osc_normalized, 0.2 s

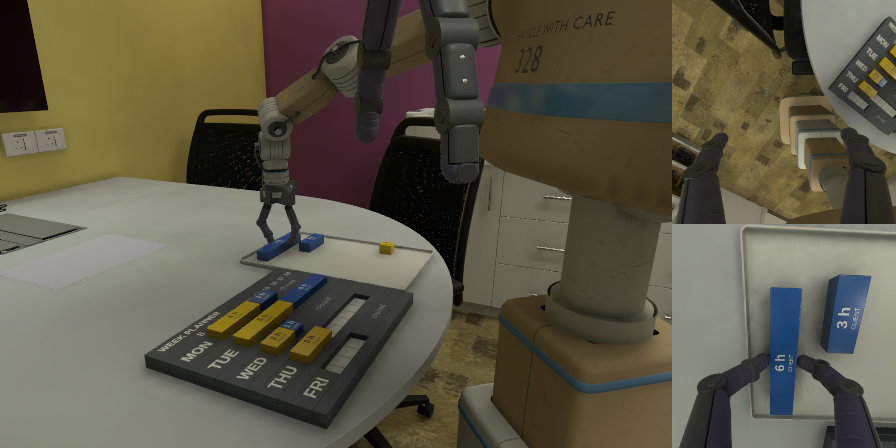R 369 -608 29, 0 0 -100, -79 62 0, 30, tips 0 -24 146, 0 22 146. L 358 197 369, 0 0 -100, 0 -100 0, 126, tips 0 75 146, 0 -74 147. Base. Camera 454 455 399, -20 -93 -30, -98 21 -1

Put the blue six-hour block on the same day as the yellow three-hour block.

[0.000, 0.000, 0.000, 0.000, 0.000, 0.000, 0.84, 0.000, 0.070, -0.023, 0.000, -0.110, -0.042, 0.000, 0.000, 0.000, 0.000, 0.000, 0.000, -1.00, 0.000, 0.000, 0.000, 0.000, 0.000, 0.000, 0.000, 0.000, 0.000]
